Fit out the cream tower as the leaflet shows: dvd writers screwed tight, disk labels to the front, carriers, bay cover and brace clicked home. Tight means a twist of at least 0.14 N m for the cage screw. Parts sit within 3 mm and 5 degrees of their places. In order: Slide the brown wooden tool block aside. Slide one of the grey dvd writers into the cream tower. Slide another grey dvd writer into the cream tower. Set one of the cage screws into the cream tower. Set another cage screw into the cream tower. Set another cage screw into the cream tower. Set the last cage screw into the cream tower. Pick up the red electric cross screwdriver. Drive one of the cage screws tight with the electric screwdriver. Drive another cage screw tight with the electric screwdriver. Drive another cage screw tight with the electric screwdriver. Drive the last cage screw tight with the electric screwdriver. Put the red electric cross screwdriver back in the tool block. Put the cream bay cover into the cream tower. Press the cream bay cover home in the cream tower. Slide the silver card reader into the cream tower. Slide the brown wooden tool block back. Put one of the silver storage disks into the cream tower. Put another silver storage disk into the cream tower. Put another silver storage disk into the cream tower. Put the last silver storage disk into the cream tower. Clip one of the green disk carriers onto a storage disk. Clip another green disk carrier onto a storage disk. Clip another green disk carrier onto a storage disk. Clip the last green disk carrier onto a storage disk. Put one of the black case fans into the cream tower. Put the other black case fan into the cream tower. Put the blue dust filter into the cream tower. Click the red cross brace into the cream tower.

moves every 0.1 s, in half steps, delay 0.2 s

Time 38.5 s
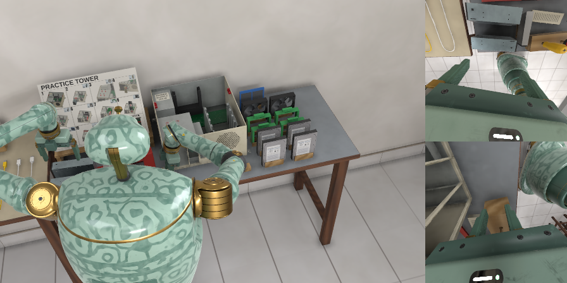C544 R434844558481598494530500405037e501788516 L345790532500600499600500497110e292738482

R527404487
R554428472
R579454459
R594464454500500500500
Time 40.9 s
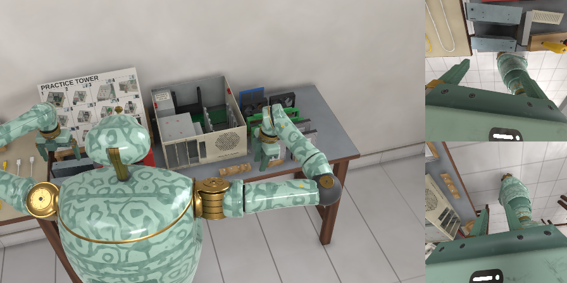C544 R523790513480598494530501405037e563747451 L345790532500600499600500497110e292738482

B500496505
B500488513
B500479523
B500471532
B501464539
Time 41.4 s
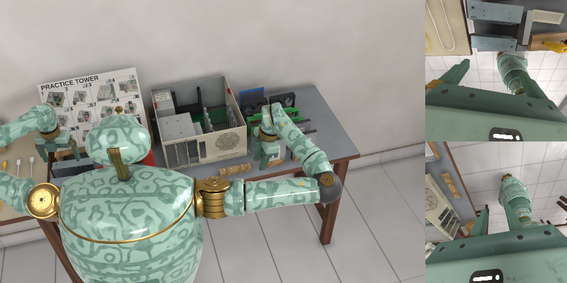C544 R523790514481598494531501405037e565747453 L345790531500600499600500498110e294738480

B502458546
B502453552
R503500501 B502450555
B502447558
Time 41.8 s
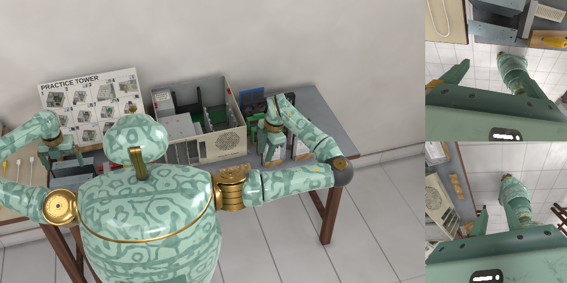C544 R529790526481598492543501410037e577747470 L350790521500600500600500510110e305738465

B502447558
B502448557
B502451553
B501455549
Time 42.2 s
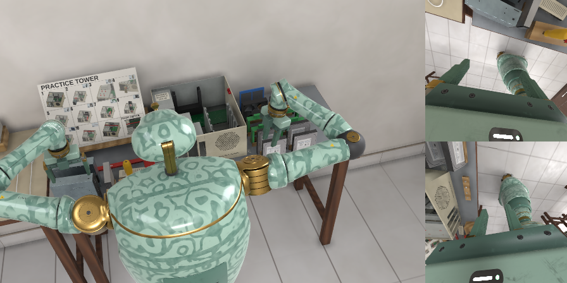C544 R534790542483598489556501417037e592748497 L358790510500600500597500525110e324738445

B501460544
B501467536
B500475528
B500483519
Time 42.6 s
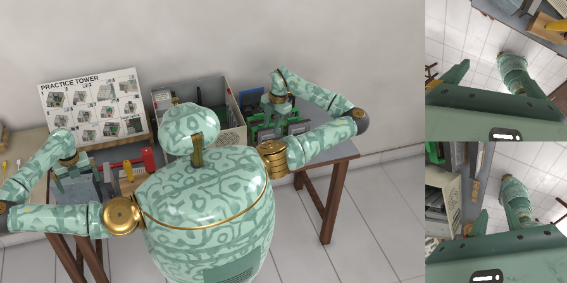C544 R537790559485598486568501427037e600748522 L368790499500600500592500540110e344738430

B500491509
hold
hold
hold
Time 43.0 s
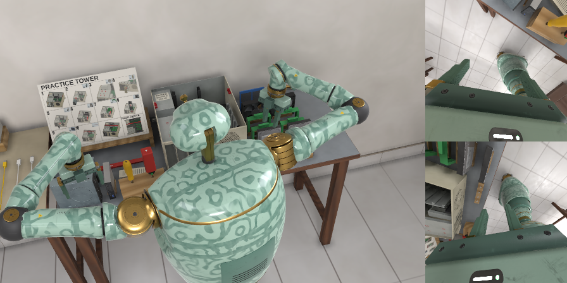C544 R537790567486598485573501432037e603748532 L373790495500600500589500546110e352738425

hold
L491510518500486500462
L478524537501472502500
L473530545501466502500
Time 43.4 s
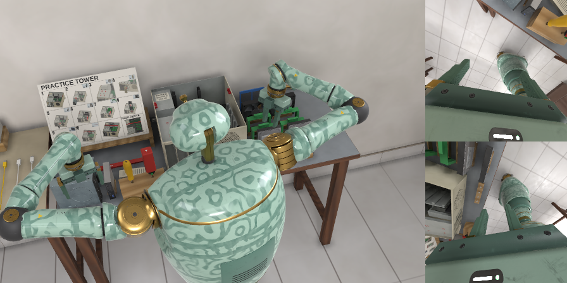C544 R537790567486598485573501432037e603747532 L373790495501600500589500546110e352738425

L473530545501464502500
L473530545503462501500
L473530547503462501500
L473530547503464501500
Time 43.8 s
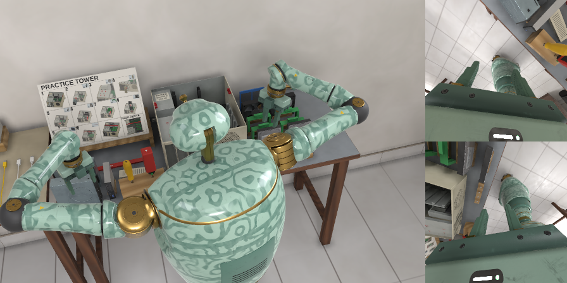C544 R537790567486598485573501432037e603747532 L368796504500600499575501566072e352737433

L473530547503464501500
L473528545503464501500
L471528546503464501500
L471530547501464502500
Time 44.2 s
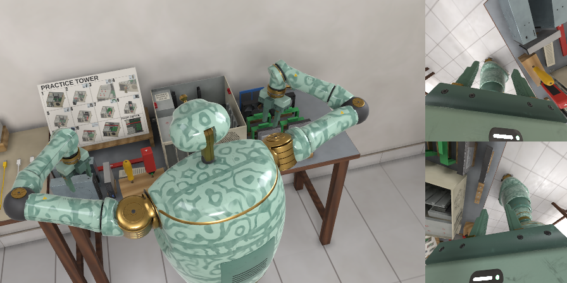C544 R537790567486598485573501432037e603747532 L363802513499600500557500582072e352738443

L473530547501464504500
L473530547503462503500
L473530545503462501500
L473528545501464502500
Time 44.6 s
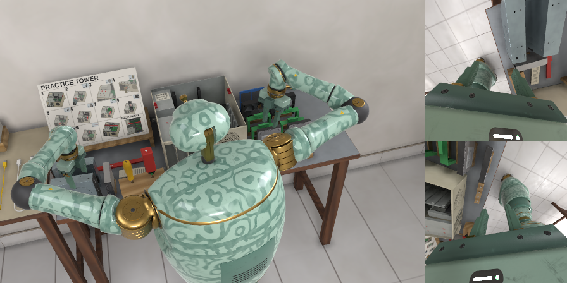C544 R537790567486598485573501432037e603747532 L357809523499600499532501595072e353739453

L473528545501464504500
L476528542503466503500
L478524537503472501500
L488512521501484502500
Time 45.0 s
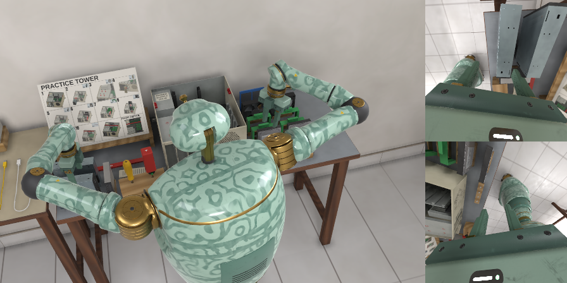C544 R537790567486598485573501432037e603747532 L351816534497600499501501600072e357742465

L496504508501494502500
hold
hold
hold
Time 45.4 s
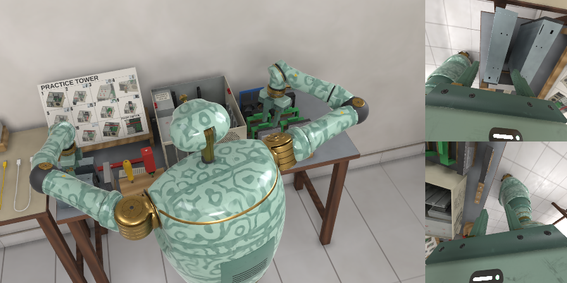C544 R537790567486598485573501432037e603747532 L348820539496600499488501599072e359745470

hold
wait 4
L499518496
L498538494
L496548495501500497500e501520504
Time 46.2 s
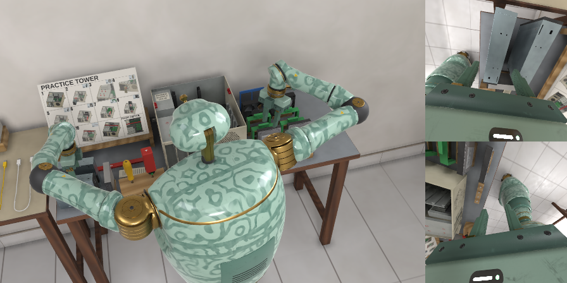C544 R537790567486598485573501432037e603747532 L348820539496600499488500599072e359745470

L496548495
L499544496
L501540497
L500536500
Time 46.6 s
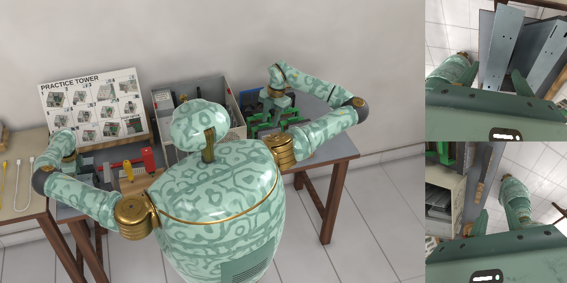C544 R537790567486598485573501432037e603747532 L347829538497600500488500599072e359749471

L500530500
L500518500
hold
hold
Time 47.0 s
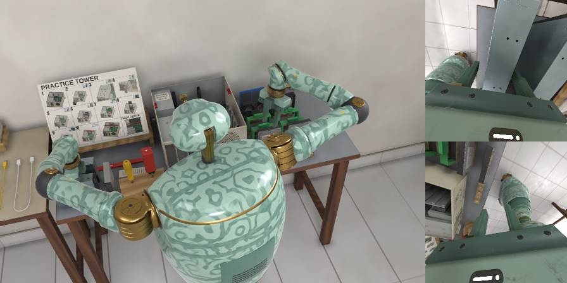C544 R537790567486598485573501432037e603747532 L347837538498600500488500599072e360754472

L499498498500500500460
L499498498500498500460
L500500500500498500460
L500500500500500500460
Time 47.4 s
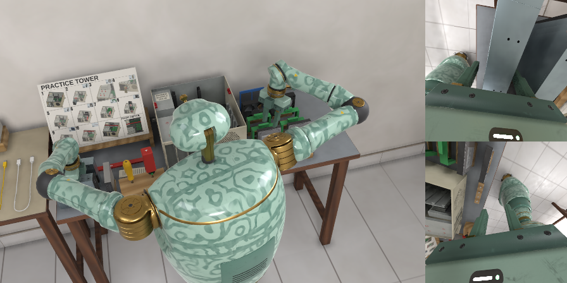C544 R537790567486598485573501432037e603747532 L347838538497600500488500599063e360754473

hold
hold
L505482477
L511466452
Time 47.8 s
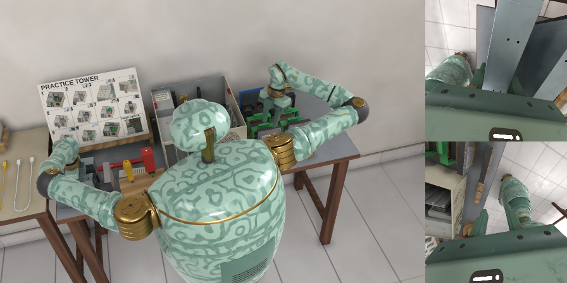C544 R537790567486598485573501432037e603747532 L347838538498600499487500599041e360754473

L517460423
L522460402
L526464394500502500500
L533468396500504500500e482476396
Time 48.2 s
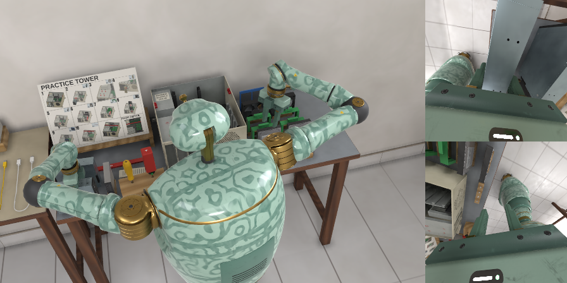C544 R537790567486598485573500432037e603747532 L349833529497600500487500599041e355750462

L548472404500508500500
L565472415498516501500
L584476441498526501500
L597482470500534500500
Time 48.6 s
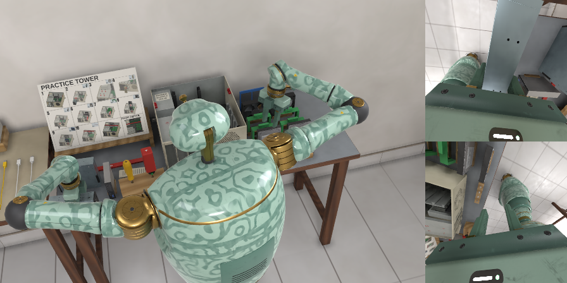C544 R537790567486598485573500432037e603747532 L358827504497600500492499600041e351745439

L599488494500538500500
L601492511500540500500
L599494520500538500500
L598494522500538500500e511488583
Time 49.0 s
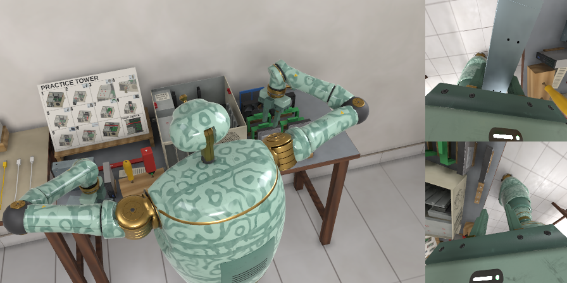C544 R537790567486598485573501432037e603747532 L378824499497600501518500598041e351745435

L598494522500540500500e514484586
L598494522502540499500e521488588
L598494522502538499500e528492592
L598494522502538499500e538494595
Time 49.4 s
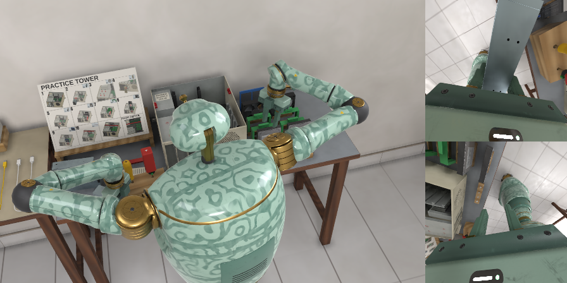C544 R537790567486598485573500432037e603747532 L399824503497600501546500589041e353742452

L598494522500538500500
L598494522501538502500
L598496522503540501500
L599496524502540499500
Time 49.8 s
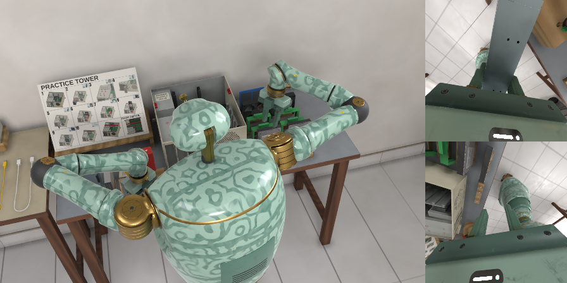C544 R537790567486598485573501432037e603747532 L420824507498600501569501572041e361741473

L597494525502538499500
L595494527502538499500
L594498541502538499500
L587504558502536499500
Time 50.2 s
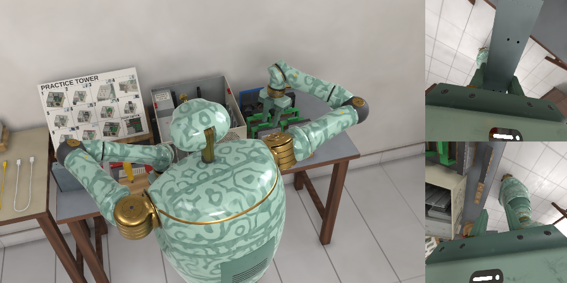C544 R537790567486598485573500432037e603747532 L441824512498600502587500549041e375742491

L564510578502530499500e563536542
L538516595502522499500e548542530
L511520604502514499500
L493520606
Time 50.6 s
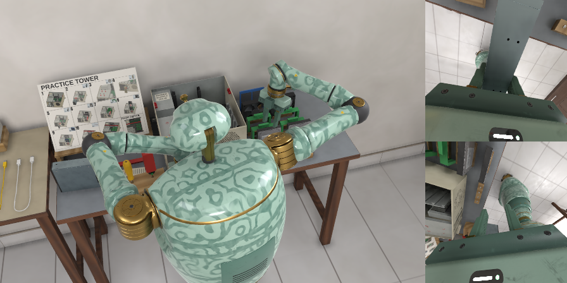C544 R537790567486598485573500432037e603747532 L457827526499600502597500526041e391747504

L485516587504502501500
L486510566
L490502535
L497498511
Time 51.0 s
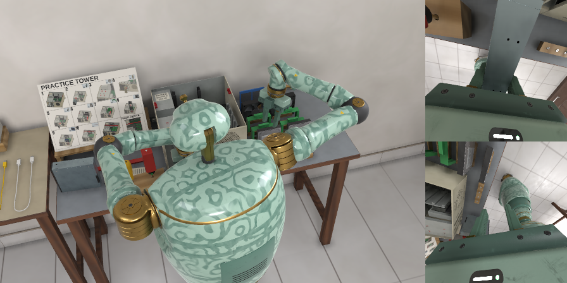C544 R537790567486598485573501432037e603748532 L457832546500600502598500521041e398755507

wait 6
L500494500
hold
hold
hold
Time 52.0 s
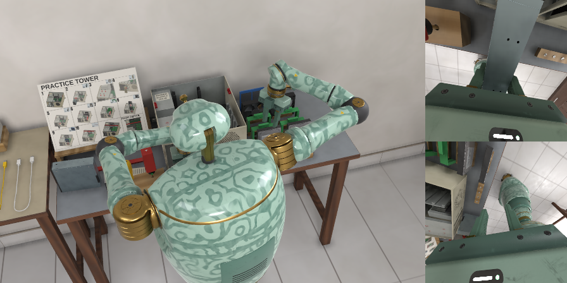C544 R537790567486598485573501432037e603748532 L456833549500600503598500521041e399756508

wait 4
L496498506502498499500
L492502513
L490502516
L495500516
L497496516
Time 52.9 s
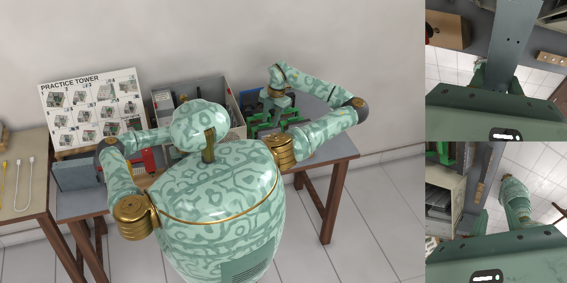C544 R537790567486598485573501432037e603748532 L455834551500600503598499522041e399757508

L497494516
L497494516
L497494516502500499500
hold
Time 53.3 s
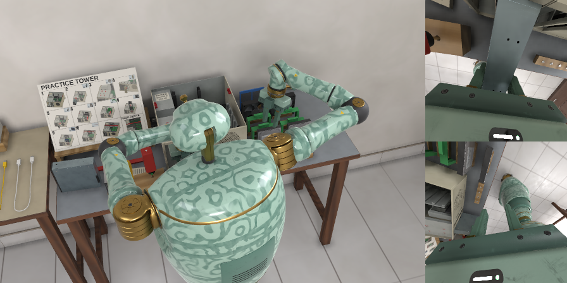C544 R537790567486598485573501432037e603748532 L454834555500600503598499522041e401758508

L499494503
hold
hold
L495494523
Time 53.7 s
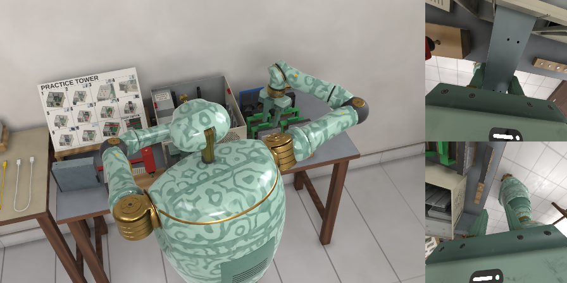C544 R537790567486598485573501432037e603748532 L454834557500600503598499522041e402759508

L489494548
L486496559
L488496559
L489494556
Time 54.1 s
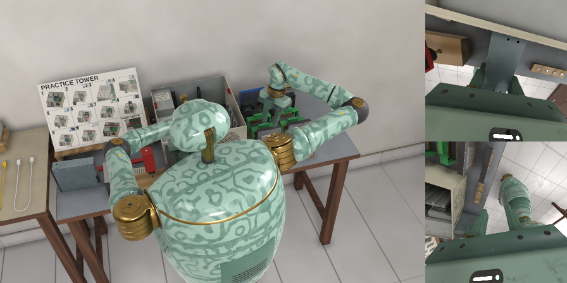C544 R537790567486598485573501432037e603748532 L452834562500600502598499522041e404760509

L489498550501500502517
L495498529
hold
L498500501502500499500
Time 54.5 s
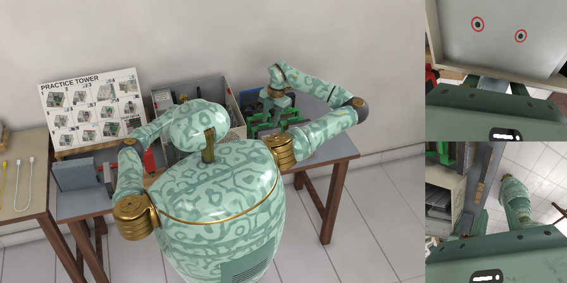C544 R537790567486598485573501432037e603748532 L450834574500600502598499522056e415763511

L499500496504500501500
L504504475511500503500
L512510448521500506500
L515514425530500507500
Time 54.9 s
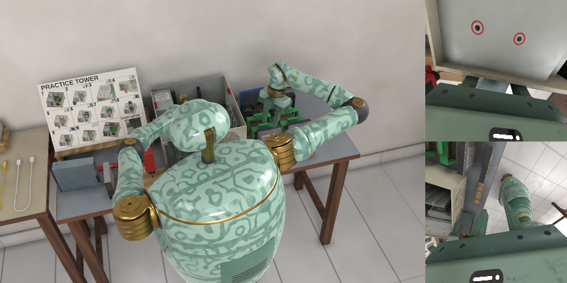C544 R537790567486598485573501432037e603748532 L450834574500600505598499522058e415763511

L517514418534500508500
L518512427529500505500
L515508444520500504500
L507504470
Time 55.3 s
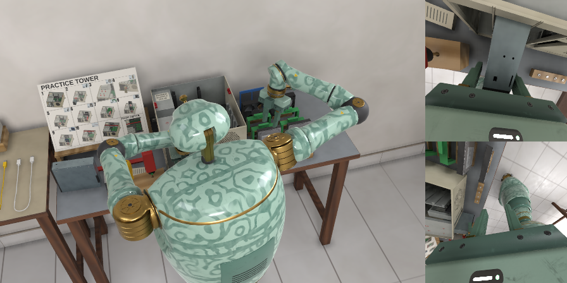C544 R537790567486598485573501432037e603748532 L453837559495596527598499522058e400759508

L501502489503500501500
hold
hold
L500498500500500500460
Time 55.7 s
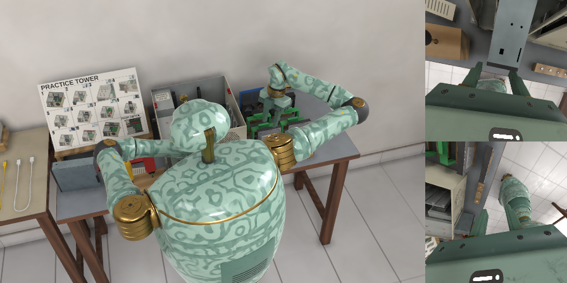C544 R537790567486598485573501432037e603748532 L454838553493594534598499522058e397758507

L502498499500500500460
L500498500500500500460
L500500500500500500480
hold
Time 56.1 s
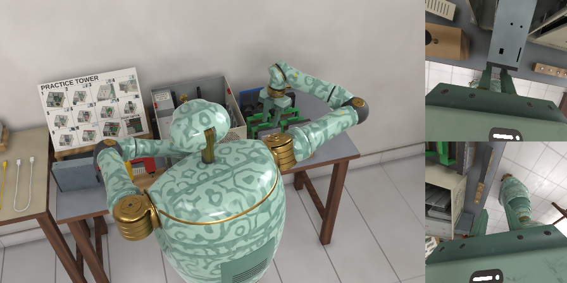C544 R537790567486598485573501432037e603748532 L454838553493594534598499522009e397758507

hold
L499498503
L494498521
L490498541
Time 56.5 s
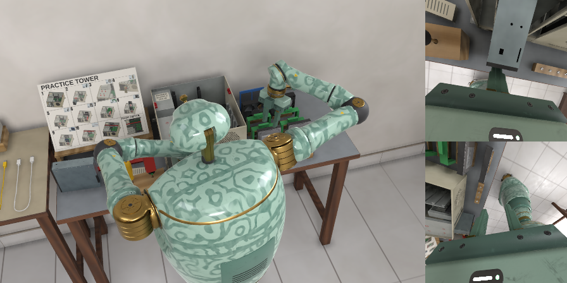C544 R537790567486598485573501432037e603748532 L454838554493594534598499522000e397758507

L487498555
L486500559
L486500559
L487498557
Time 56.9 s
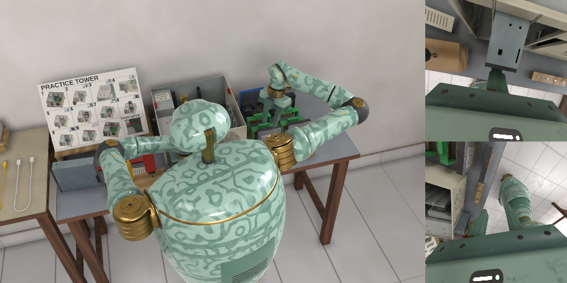C544 R537790567486598485573501432037e603748532 L453838561493594533598499522000e399759507

L489498544
L492498532
L494498525e515498506
L494500521
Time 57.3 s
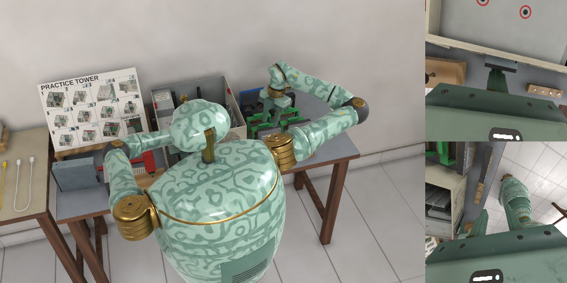C544 R537790567486598485573501432037e603748532 L450838573493594533598499522000e403762508

L496498514
hold
hold
hold
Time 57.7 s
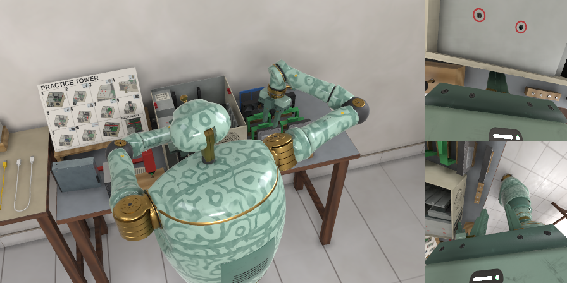C544 R537790566486598485573501432037e603748532 L450838576494594533598499522000e405762509

L501484485
L506462468
L507434470
L504410486
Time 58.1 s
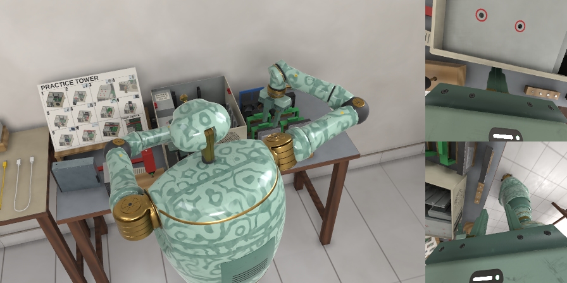C544 R537790567486598485573501432037e603748532 L450836574493594533598499522000e404760509

L501400496
L501402497
L501418497
L499440498
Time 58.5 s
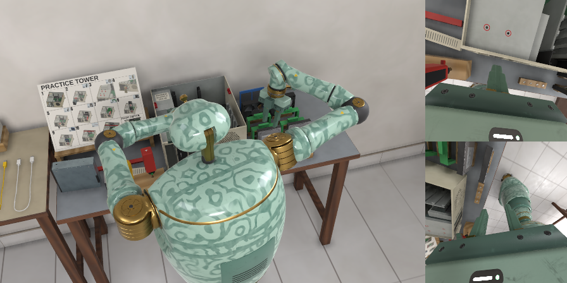C544 R537790567486598485573501432037e603747532 L450816572493594534598499522000e400749508

L499468498
hold
hold
hold
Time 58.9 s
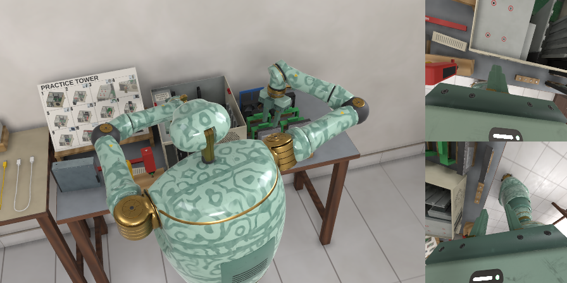C544 R537790567486598485573501432037e603747532 L450806572493594534598499522000e399741507

B501501500
B506505500
B512512499
L496500501499500498500 B517517498
B520521498
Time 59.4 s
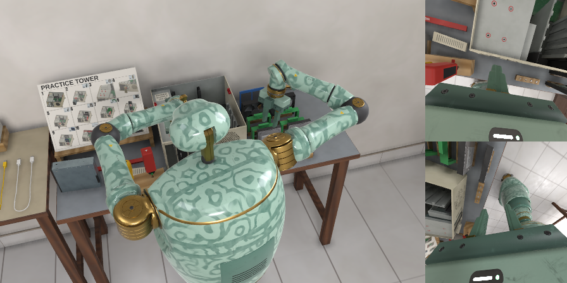C544 R537790567485598486573501432037e601747533 L449806572493594534598500522000e398741508

B523523498
B524524497
B522523498
B519520498
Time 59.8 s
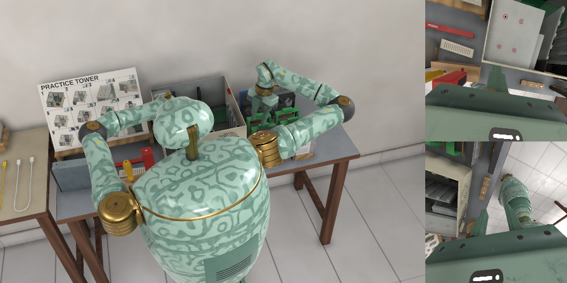C544 R525790570486598486573501432037e590748536 L438806576494594533598499521000e387741512

B515515498
B510509499
hold
hold
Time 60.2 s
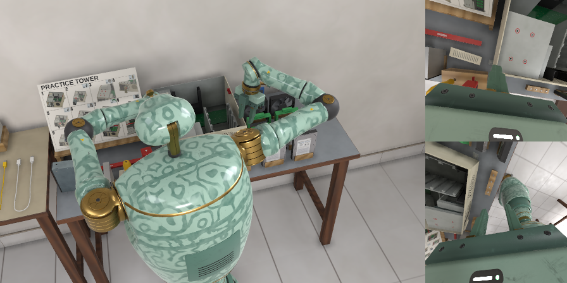C544 R514790573486598486572500431037e579748538 L427806580494594533598499520000e376741516

hold
hold
hold
hold
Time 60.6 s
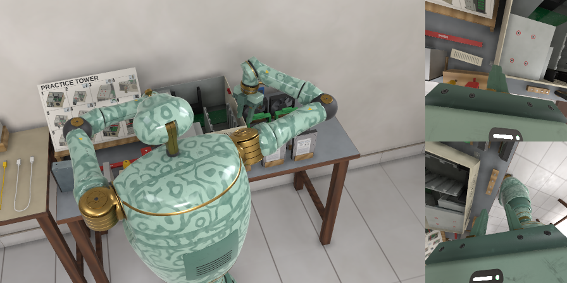C544 R513790574485598486572501431037e578748539 L427806580494594533598499520000e374741516

hold
hold
hold
L473504494500514500540
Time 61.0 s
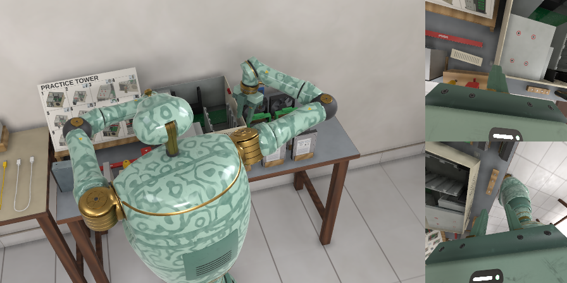C544 R513790574486598486572501431037e578748539 L426806580494594533598499520000e374741516

L446508489500528500540
L432510485500534500540
L427512484500536500533
L428510486500536500500
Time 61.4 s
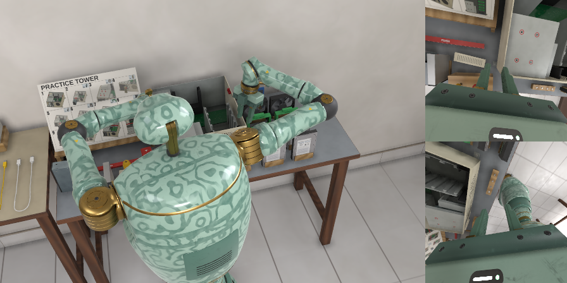C544 R513790574485598486572501431037e578747539 L421807579498594534599499510039e368743514

L429512483501536502500
L429512483500538500500
L427512484498538501500
L427512484500536500500
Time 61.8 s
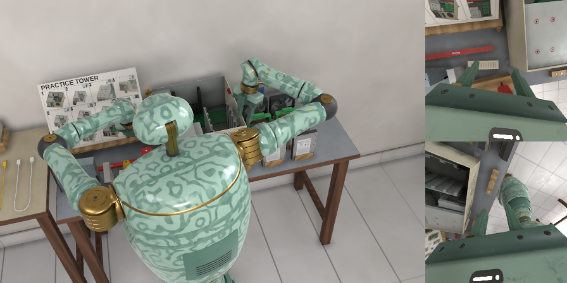C544 R513790574485598486572501431037e578747539 L405809576507594534598499483072e353749504

L427512484500536500500
L427510482501538502500
L427510482501538502500
L427512482500538500500
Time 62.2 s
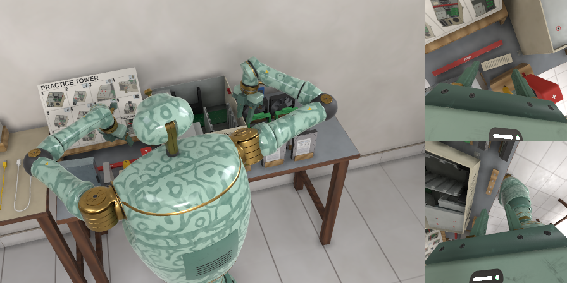C544 R513790574485598486572501431037e578747539 L389812573516594531590499456072e343755494

L427512484500536500500
L427510482500536500500
L429510482500538500500
L429512482501538502500
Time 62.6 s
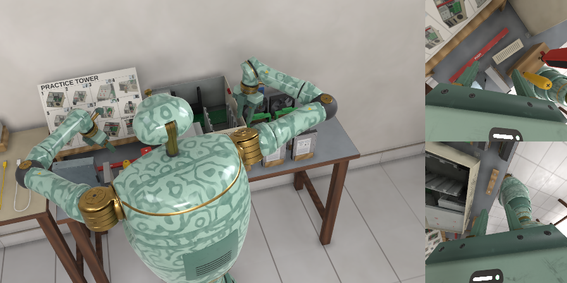C544 R513790574485598486572501431037e578747539 L373815570524594525574499432072e338759486

L427512482501536502500
L427510482498536501500
L427510482498538501500
L427510482501538502500
